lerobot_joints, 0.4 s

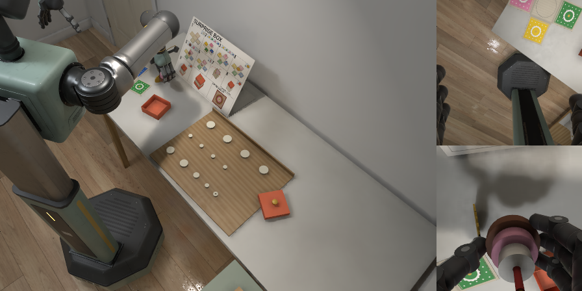R joints 94 15 -125 70 -61 15 -90, 610 -156 83, -2 -4 -100, -55 -84 4, 52, tips 0 -32 144, 23 30 146, 0 38 147, -23 30 146. L joints 131 39 -108 118 -84 32 -105, 448 184 396, 0 0 -100, 0 -100 0, 126, tips 0 76 145, 23 -74 147, 0 -74 147, -23 -74 147. Torso joints 807. Base. Camera -494 -779 1252, 55 17 -82, 31 -95 1
{"right_j1.pos": 93.9, "right_j2.pos": 14.9, "right_j3.pos": -125.4, "right_j4.pos": 69.8, "right_j5.pos": -60.9, "right_j6.pos": 14.6, "right_j7.pos": -89.5, "right_grip.pos": 41, "right_thumb_x.pos": 0.0, "right_thumb_y.pos": -31.5, "right_thumb_z.pos": 144.1, "right_index_x.pos": 23.0, "right_index_y.pos": 29.5, "right_index_z.pos": 146.1, "right_middle_x.pos": 0.0, "right_middle_y.pos": 38.0, "right_middle_z.pos": 147.0, "right_ring_x.pos": -23.0, "right_ring_y.pos": 30.2, "right_ring_z.pos": 145.9, "left_j1.pos": 131.3, "left_j2.pos": 39.2, "left_j3.pos": -107.5, "left_j4.pos": 117.8, "left_j5.pos": -84.1, "left_j6.pos": 32.1, "left_j7.pos": -104.6, "left_grip.pos": 100, "left_thumb_x.pos": 0.0, "left_thumb_y.pos": 75.7, "left_thumb_z.pos": 144.9, "left_index_x.pos": 23.0, "left_index_y.pos": -74.1, "left_index_z.pos": 146.5, "left_middle_x.pos": 0.0, "left_middle_y.pos": -74.1, "left_middle_z.pos": 146.5, "left_ring_x.pos": -23.0, "left_ring_y.pos": -74.1, "left_ring_z.pos": 146.5, "t1.pos": 806.5, "forward.pos": 0.0, "left.pos": 0.0, "turn_left.pos": 0.0}

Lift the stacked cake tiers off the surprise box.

{"right_j1.pos": 92.6, "right_j2.pos": 17.5, "right_j3.pos": -126.1, "right_j4.pos": 72.2, "right_j5.pos": -59.6, "right_j6.pos": 12.5, "right_j7.pos": -89.8, "right_grip.pos": 29, "right_thumb_x.pos": 0.0, "right_thumb_y.pos": -20.7, "right_thumb_z.pos": 141.7, "right_index_x.pos": 23.0, "right_index_y.pos": 24.6, "right_index_z.pos": 144.6, "right_middle_x.pos": 0.0, "right_middle_y.pos": 23.6, "right_middle_z.pos": 145.2, "right_ring_x.pos": -23.0, "right_ring_y.pos": 25.2, "right_ring_z.pos": 145.0, "left_j1.pos": 131.3, "left_j2.pos": 39.2, "left_j3.pos": -107.5, "left_j4.pos": 117.8, "left_j5.pos": -84.1, "left_j6.pos": 32.1, "left_j7.pos": -104.6, "left_grip.pos": 100, "left_thumb_x.pos": 0.0, "left_thumb_y.pos": 75.8, "left_thumb_z.pos": 144.9, "left_index_x.pos": 23.0, "left_index_y.pos": -74.1, "left_index_z.pos": 146.5, "left_middle_x.pos": 0.0, "left_middle_y.pos": -74.1, "left_middle_z.pos": 146.5, "left_ring_x.pos": -23.0, "left_ring_y.pos": -74.1, "left_ring_z.pos": 146.5, "t1.pos": 806.2, "forward.pos": 0.0, "left.pos": 0.1, "turn_left.pos": 0.0}
